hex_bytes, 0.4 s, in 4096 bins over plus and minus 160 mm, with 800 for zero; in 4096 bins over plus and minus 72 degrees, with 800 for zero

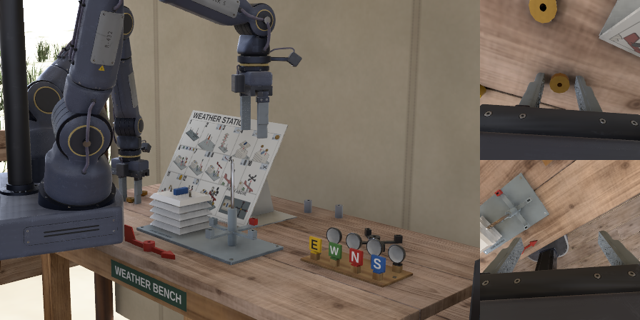R 30 218 1480, 0 100 0, 27 0 -96, 110. L -327 521 2074, 0 100 0, 85 0 -53, 44. Base. Camera 533, 0 19 98, 100 0 0

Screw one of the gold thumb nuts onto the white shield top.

8008008008008008000007FD8037F6800800800FEE800800800
